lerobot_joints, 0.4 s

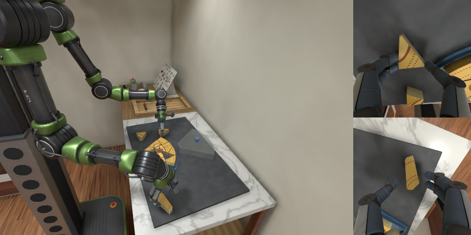R joints 33 -5 100 34 -73 120, 437 -384 952, 0 0 -100, -92 -39 0, 53, tips 0 -36 145, 12 34 146, -12 34 147. L joints -4 16 70 40 -90 85, 545 113 928, -1 0 -100, -14 -99 0, 52, tips 0 35 145, 12 -34 147, -12 -35 146. Torso joints 822. Base. Camera 323 -819 1585, 28 82 -50, 95 -31 4
{"right_j1.pos": 33.2, "right_j2.pos": -5.5, "right_j3.pos": 99.8, "right_j4.pos": 34.0, "right_j5.pos": -72.6, "right_j6.pos": 119.7, "right_grip.pos": 42, "right_thumb_x.pos": 0.0, "right_thumb_y.pos": -35.8, "right_thumb_z.pos": 145.4, "right_index_x.pos": 11.5, "right_index_y.pos": 34.0, "right_index_z.pos": 146.3, "right_middle_x.pos": -11.5, "right_middle_y.pos": 34.4, "right_middle_z.pos": 146.5, "left_j1.pos": -4.5, "left_j2.pos": 15.5, "left_j3.pos": 70.5, "left_j4.pos": 39.9, "left_j5.pos": -89.5, "left_j6.pos": 85.0, "left_grip.pos": 41, "left_thumb_x.pos": 0.0, "left_thumb_y.pos": 34.6, "left_thumb_z.pos": 145.0, "left_index_x.pos": 11.5, "left_index_y.pos": -34.3, "left_index_z.pos": 146.6, "left_middle_x.pos": -11.5, "left_middle_y.pos": -34.9, "left_middle_z.pos": 146.3, "t1.pos": 822.3, "forward.pos": 0.0, "left.pos": 0.0, "turn_left.pos": 0.0}

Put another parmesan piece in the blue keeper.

{"right_j1.pos": 33.2, "right_j2.pos": -5.5, "right_j3.pos": 99.9, "right_j4.pos": 34.0, "right_j5.pos": -72.6, "right_j6.pos": 119.7, "right_grip.pos": 42, "right_thumb_x.pos": 0.0, "right_thumb_y.pos": -36.1, "right_thumb_z.pos": 145.5, "right_index_x.pos": 11.5, "right_index_y.pos": 34.1, "right_index_z.pos": 146.3, "right_middle_x.pos": -11.5, "right_middle_y.pos": 34.8, "right_middle_z.pos": 146.6, "left_j1.pos": -4.8, "left_j2.pos": 13.8, "left_j3.pos": 76.6, "left_j4.pos": 40.1, "left_j5.pos": -92.8, "left_j6.pos": 83.5, "left_grip.pos": 29, "left_thumb_x.pos": 0.0, "left_thumb_y.pos": 25.3, "left_thumb_z.pos": 143.6, "left_index_x.pos": 11.5, "left_index_y.pos": -26.4, "left_index_z.pos": 145.5, "left_middle_x.pos": -11.5, "left_middle_y.pos": -26.0, "left_middle_z.pos": 145.2, "t1.pos": 822.3, "forward.pos": 0.0, "left.pos": -0.1, "turn_left.pos": 0.0}
